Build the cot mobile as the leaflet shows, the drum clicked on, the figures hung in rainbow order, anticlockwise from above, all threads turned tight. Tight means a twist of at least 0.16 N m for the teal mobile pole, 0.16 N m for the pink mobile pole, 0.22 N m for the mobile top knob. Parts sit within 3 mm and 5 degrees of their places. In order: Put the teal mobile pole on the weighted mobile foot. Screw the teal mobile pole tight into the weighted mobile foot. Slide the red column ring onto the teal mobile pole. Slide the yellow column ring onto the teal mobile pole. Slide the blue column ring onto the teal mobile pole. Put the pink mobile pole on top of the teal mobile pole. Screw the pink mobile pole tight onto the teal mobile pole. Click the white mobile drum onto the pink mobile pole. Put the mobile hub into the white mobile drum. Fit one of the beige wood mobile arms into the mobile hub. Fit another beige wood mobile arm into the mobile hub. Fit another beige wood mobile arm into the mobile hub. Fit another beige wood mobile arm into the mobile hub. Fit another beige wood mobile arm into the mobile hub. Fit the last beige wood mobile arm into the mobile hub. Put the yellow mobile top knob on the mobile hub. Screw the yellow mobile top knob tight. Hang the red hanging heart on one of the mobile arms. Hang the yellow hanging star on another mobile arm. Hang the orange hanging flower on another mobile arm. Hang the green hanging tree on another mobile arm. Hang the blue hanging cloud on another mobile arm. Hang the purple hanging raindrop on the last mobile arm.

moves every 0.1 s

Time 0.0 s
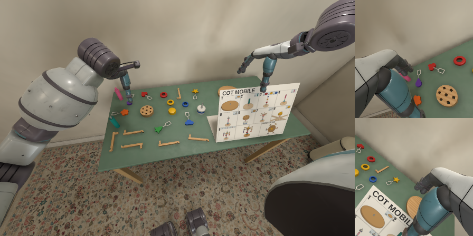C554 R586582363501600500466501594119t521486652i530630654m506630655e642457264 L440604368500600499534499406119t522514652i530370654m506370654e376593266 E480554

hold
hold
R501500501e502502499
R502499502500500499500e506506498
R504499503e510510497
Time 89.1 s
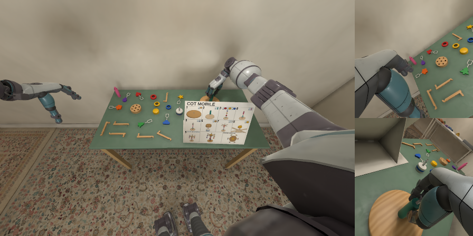C554 R576671432500600501409500459018t522541652i533583655m509576654e601589341 L375607342500600500495500400119t522514652i530370654m506370654e341574208 E480554

hold
Ri500494499
hold
R500500500499502500500t501516495i499491498m500492498
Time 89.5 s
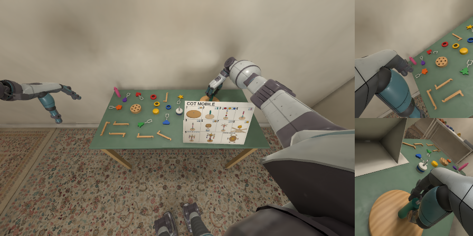C554 R575671432501600500409501459018t522541653i534583655m509577654e600588341 L375607342500600500495500400119t522514652i530370654m506370654e341574208 E480554

R501500500499504500500t502522492i498488496m500489496
R501500499500510500500t502523492
R502500499500518500500t502524492i498487497e533506481
R502499498500524500500i498487497m499489496
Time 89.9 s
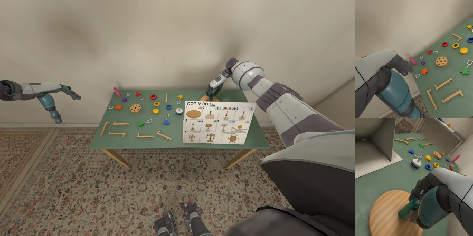C554 R576671432501600499403501476016t521542653i534583655m509576654e606590338 L375606342500600500495500400119t522514652i530370654m506370654e341574208 E480554

R502499498500526500500
R502500498501526500500m499489495
R501500498501526501500
R501499498501520501500
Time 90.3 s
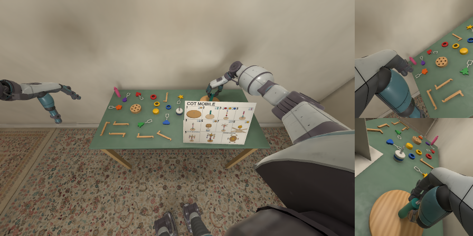C554 R576671431501600500401501511016t521542653i534582655m508576654e621592328 L375606341500600500495500400119t522514652i530370654m506370654e341574208 E480554

R501499499500511501500
hold
hold
R500499500500499500500t503517494i499490497m500492497
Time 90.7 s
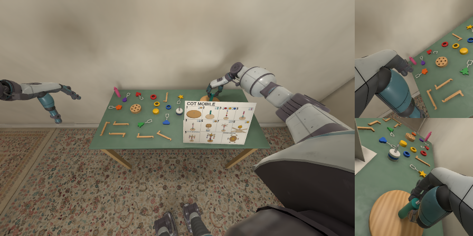C554 R576671431500600500401500517016t520542653i534582655m508576654e624592325 L375606341500600500495500400119t522514652i530370654m506370654e341574208 E480554

Rt501506498i500497499m500497499
R500500500500498500500t500499500i500501500m500501500
R500500499501498500500
R500500499501497500500i499501500m500501500
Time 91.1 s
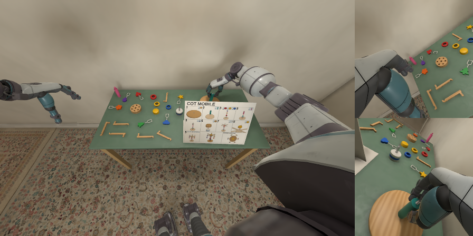C554 R576671431500600500401500514020t521540653i534584655m508577654e623592325 L375606341500600500495500400119t522514652i530370654m506370654e341574208 E480554

R500500500500495500500t500499500m500501500
R499500500499487500500t500497500i500502500m500503500
R499500501500480500500t501500500i500498500m501500500
R498500501500476499500t501505499i500496499m501497499
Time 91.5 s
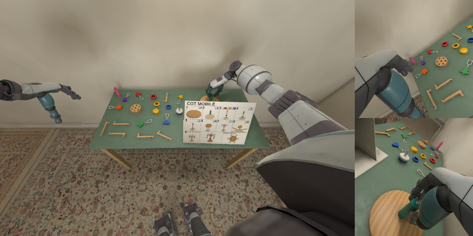C554 R576671431500600501400500494022t521539653i534585655m509579655e617592330 L375606341500600500495500400119t522514652i530370654m506370654e341574208 E480554

R499500501500475499500t501509498i500494498m500494498
R499500501499474499500t501510497i499494498m500494498
R499500501499476499500t501509498i499495499
R499500500499484499500
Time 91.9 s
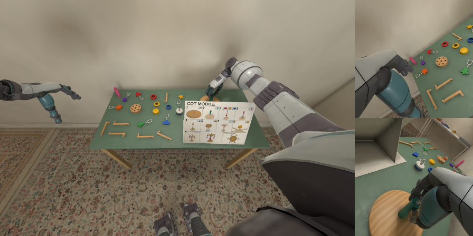C554 R576671432500600500408500461018t522541653i534583654m509577654e603589339 L375606341500600500495500400119t522514652i530370654m506370654e341574208 E480554

Rt500510497i499494499
R500500500500499499500t500510497
hold
hold
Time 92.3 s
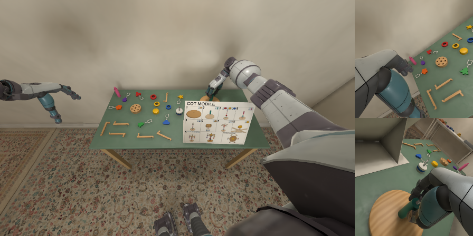C554 R576671432500600500409500459018t522541653i533583654m509577654e600588341 L375606342500600500495500400119t522514652i530370654m506370654e341574208 E480554

R501500499500503500500t501516495i499492498m499492497
R501500499500507500500t501523492i499488497m499489496
R501500499500515500500e523503486
R501500499500521500500t503523492
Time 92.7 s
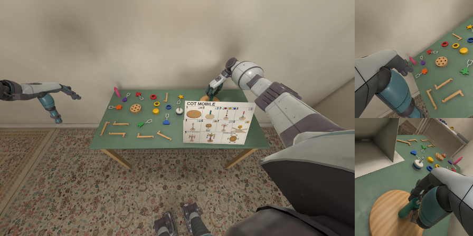C554 R576671432501600500404501472016t520543652i534582654m508575654e605590339 L375606342500600500495500400119t522514652i530370654m506370654e341574208 E480554

R502499499500525501500
R502500498500526501500
R501499498500526501500
R501499498501524500500
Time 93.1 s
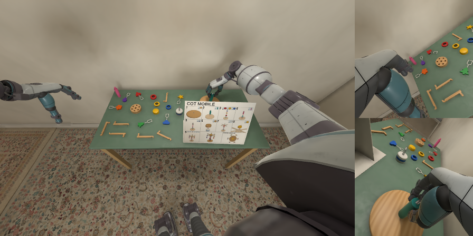C554 R576671431501600499400501507016t520543652i535582654m508575654e618592329 L375607342500600500495500400119t522514652i530370654m506370654e341574208 E480554

R500499499501516501500
hold
hold
R499499500500500500500
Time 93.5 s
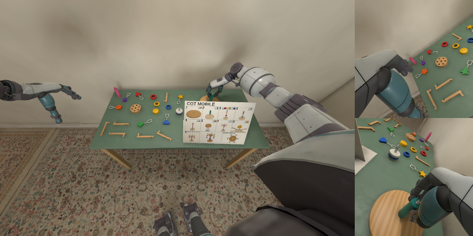C554 R576671431500600500401500517016t520543652i535582654m508575654e623593325 L375607342500600500495500400119t522514652i530370654m506370654e341574208 E480554

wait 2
Rt502512497i499494499m500495498
R500499500500499500500t500501500i500499500m500499500
R500500500500498500500t500499500i500501500m500501500
R500500500500498500500
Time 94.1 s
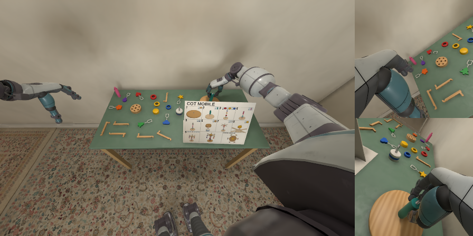C554 R576671432500600500401500515019t520541653i535584655m508576654e622593326 L375607342500600500495500400119t522514652i530370654m506370654e341574208 E480554

R500500499500497500500t500500499i500501500m500501500
R500500499500495500500t500499500i500501500m500502500
R499500500500488500500t500495500i500505500m500506500
R499500501500480500500t501497501i499498500m501501500e478495520
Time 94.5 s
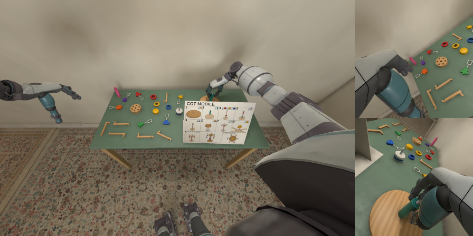C554 R576671432500600500400500503025t520538653i535587655m508580654e620593328 L375606342500600500495500400119t522514652i530370654m506370654e341574209 E480554

R498500501500475499500i499494500m501500500
R499500502500474499500t501499500i499494500m501500500
R499500502500474499500t501501500i499499500m501500500
R500500501499476499500t501506499i499498499m500498499
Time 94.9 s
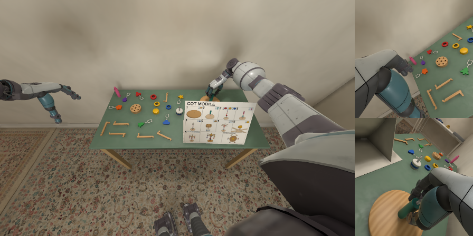C554 R576671432500600501405500468024t521537653i534584655m509580654e608590337 L375606342500600500495500400119t522514652i530370654m506370654e341574208 E480554

R500500500499485499500t501510497i499495498m500495498
Rt501511497i499494498m499495498
R501499500500499499500t500508498i500496499m500497499
Rt500505499m500498500
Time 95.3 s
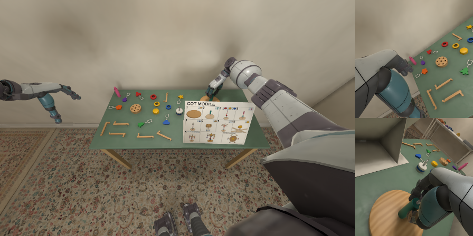C554 R576671432500600500409500459019t522541652i534583655m509578654e601588341 L375606341500600500495500400119t522514652i530370654m506370654e341574208 E480554

hold
R500499500500501500500t501510497i499493498m500495498
R500499500500504500500t501517495i498489498m499492497
R501499499500510500500
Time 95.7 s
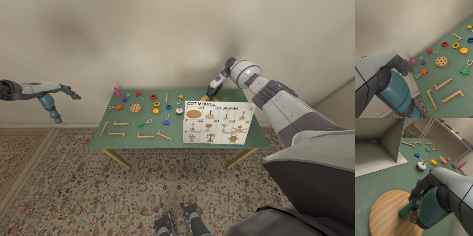C554 R576671432501600500407500463017t521542652i534582655m509576653e602588340 L375606341500600500495500400119t522514652i530370654m506370654e341574208 E480554

R502499499500518500500t501515496i499491498m500494498
R502499499500523500500t502515495i499491497
R502499499500526501500t503517494i499489496m500493497e536505475
R502499498500526501500t503520493i498488497m500492497
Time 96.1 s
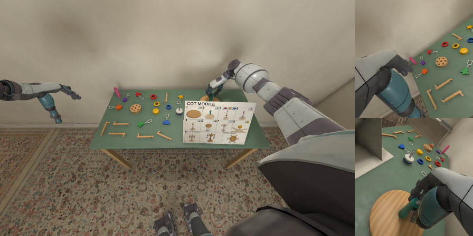C554 R576671431501600499400501494017t521542652i534582654m509576653e613592333 L375606342500600500495500400119t522514652i530370654m506370654e341574208 E480554

R501499498501526501500t503522492i498487496m499491496
R501499498501521501500
hold
Rt504522492
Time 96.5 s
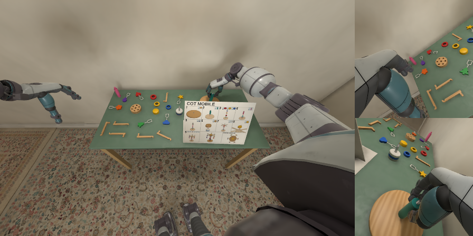C554 R576671431500600500401500517016t520542652i534582654m508576653e623592325 L375606342500600500495500400119t522514652i530370654m506370654e341574208 E480554

R500498500500500500500
Rt504519494i498488497m500492497
Rt504514496i498491498m501495498
hold
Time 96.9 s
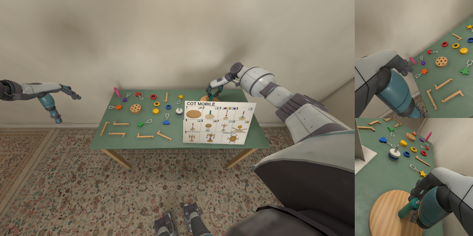C554 R576671431500600500401500517017t521542652i535582655m508576653e623592325 L375606342500600500495500400119t522514652i530370654m506370654e341574208 E480554

Rt503516495i498490497m500494498
Rt501508498i499495499m500497499
R500499499500499500500t499500500i500499500m499500500
Ri500501500
R500499500500498500500t500499500m500501500
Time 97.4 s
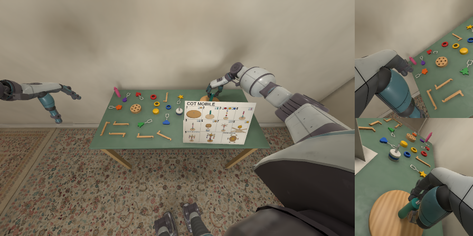C554 R576671431500600500401500516019t521541653i535583655m508577654e623592325 L375606342500600500495500400119t522514652i530370654m506370654e341574208 E480554

R500500500500498500500i500501500
R500500500500497500500t500499500i500501500m500501500
R500500500500492500500t500495500i500505500m500505500
R499500500500483500500t501492500i499505500m501508500
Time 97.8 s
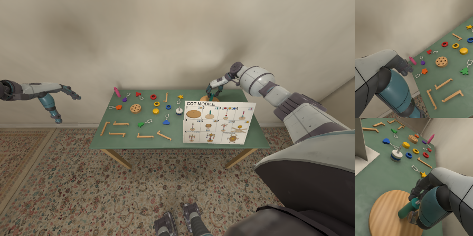C554 R576671431500600500400500510024t520539653i535586655m508579654e621592327 L375606342500600500495500400119t522514652i530370654m506370654e341574208 E480554

R498500501500477500500t501500501i499494500m501502501
R498500502500475499500i499494500m501501501
R498500502500474499500t500504500i500493499m500501500
R499500501499474499500t500502499i500497499m500499499
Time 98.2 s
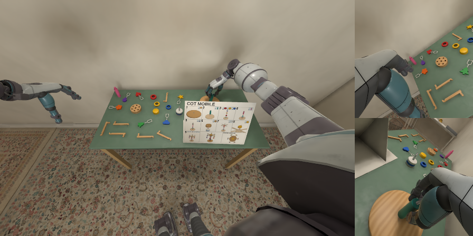C554 R576671432500600501403500477025t522538654i534583655m509583655e609591336 L375606342500600500495500400119t522514652i530370654m506370654e341574208 E480554

R499500501499479499500t500505498i499496499m500496499
R500500500t501509497i499494498m500494498
Rm500496499
Rt500506499i499495499
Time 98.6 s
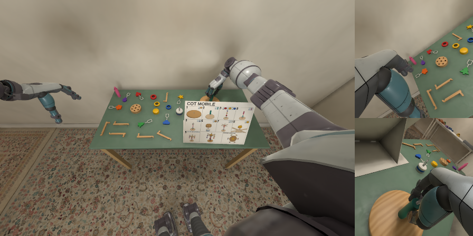C554 R576671432500600500409500459020t521541652i534583654m509579653e601589341 L375607342500600500495500400119t522514652i530370654m506370654e341574208 E480554

Rt501503499m500500501
Rt501506499i499494499m500499500
R500500500500502500500t502512497i499490498m499496499
R500499500500506500500t502518494i499488497m499493497
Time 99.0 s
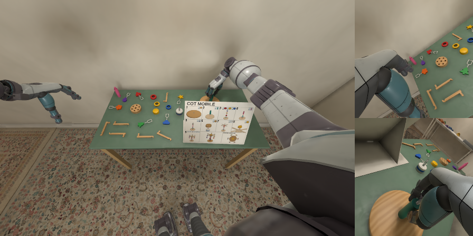C554 R576671432500600500408500460019t521541652i533582655m509579653e601589341 L375606342500600500495500400119t522514652i530370654m506370654e341574208 E480554

R501499499500514500500t502514496i499490497m500495498
R501499499500521500500t502515496i499488497m500496499e535506479
R502499499500525500500
R501499498501526501500t504517495i498487497m500495499
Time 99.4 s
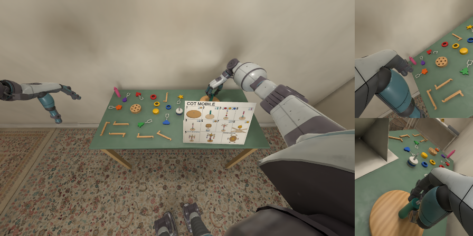C554 R576671431501600499401501484017t520542652i535582655m509577653e612591334 L375606342500600500495500400119t522514652i530370654m506370654e341574208 E480554

R501499499501526501500t505519493i497486496m500493497
R501499499501524501500t505522492i497485496m500492497
R501499499500516501500
R500499499m500493497
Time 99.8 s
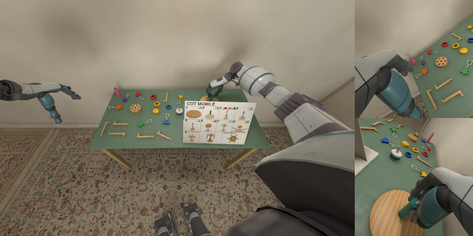C554 R576671431501600500401501516016t520543652i534582655m509577653e623592326 L375606342500600500495500400119t522514652i530370654m506370654e341574208 E480554

Rt506521493
hold
Rt506519494i497486496m500494498
Rt503510497i499493498m500497499
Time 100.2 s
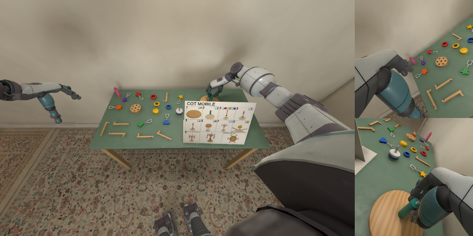C554 R576671431500600500401500517016t520542652i534582655m509576653e623593325 L375606342500600500495500400119t522514652i530370654m506370654e341574208 E480554

Rt499500500i500499500m499500500
R500500500500499500500i500501500m500501500
R500500500500498500500t500499500
R500500500500497500500i500501500m501501500
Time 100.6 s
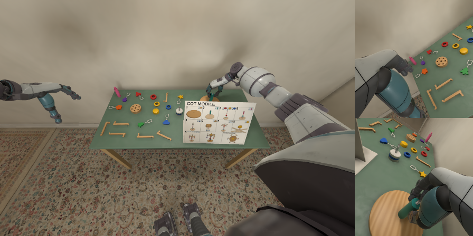C554 R576671431500600500401500515020t519540653i535584655m509578653e623593326 L375606342500600500495500400119t522514652i530370654m506370654e341574208 E480554

R500500500500497500500t500499500i500501500m500502500
R500500500500492500500t500495500i500504500m500506500
R499500500500483499500t501491500i499505499m500508500
R498500501500477499500t502499500i499493499m500502501
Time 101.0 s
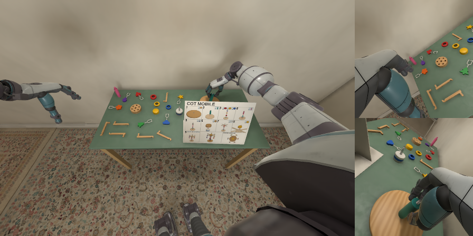C554 R576671431500600500400500503029t520536653i534587655m509583653e619593329 L375606342500600500495500400119t522514652i530370654m506370654e341574208 E480554

R498500502500475500500t502503500i499493499m500502501
R498500501500474500500i500495500m500502501
R499500501500474499500t501500500i500499500m501500500
R500499501500480499500t501503499i499498499m500497499
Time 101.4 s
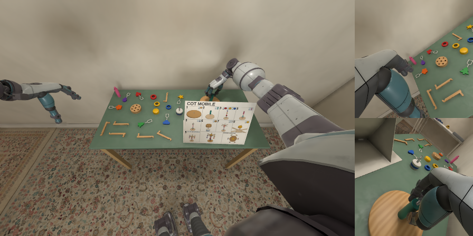C554 R576671432500600501405500468026t521538653i534583655m509585654e605590338 L375606342500600500495500400119t522514652i530370654m506370654e341574208 E480554

R500500500499489499500t501508498i499495499m500494499
R501500500t501509498m499495499
Rt500504499m500498499
Rt500501500i500497499m500501500
